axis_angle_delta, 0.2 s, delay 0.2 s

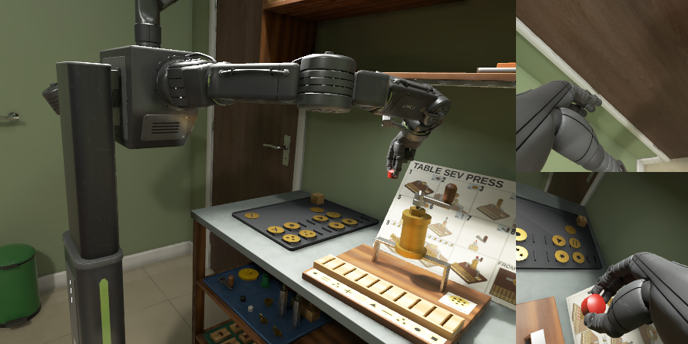R 523 -452 1113, -3 4 -100, 71 71 1, 19, tips 12 22 105, 20 55 105, 5 53 105, -8 36 47, -18 35 43. L 294 608 1241, 31 14 -94, -85 -40 -34, 81, tips 13 10 103, 18 -89 104, 3 -90 105, -11 -90 102, -24 -88 86. Base. Camera -287 -917 1304, 60 76 -24, 79 -60 6

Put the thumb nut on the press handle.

right position: -1.4 -8.3 0.5; rotation: 0.04 0.13 0.99 4.8; gripper: 0.4; thumb: 0.0 1.3 -0.3; index: -0.1 -0.5 -0.1; middle: 0.0 -0.6 -0.2; ring: 0.0 0.0 0.0; little: 0.1 -0.1 0.1
left position: 0.0 0.0 0.0
base: 0.0 0.0 0.0
